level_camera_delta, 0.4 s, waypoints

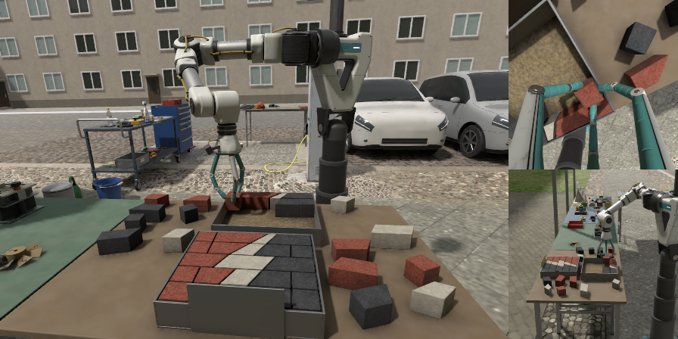R -86 334 837, 0 100 0, -39 0 92, 39, tips 0 -30 199, 14 8 199, -27 16 199. Base. Camera 404, -1 28 96, 100 2 0

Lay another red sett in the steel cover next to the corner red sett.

R499502502500500500485t500514497i485490494m519486493 B500500500
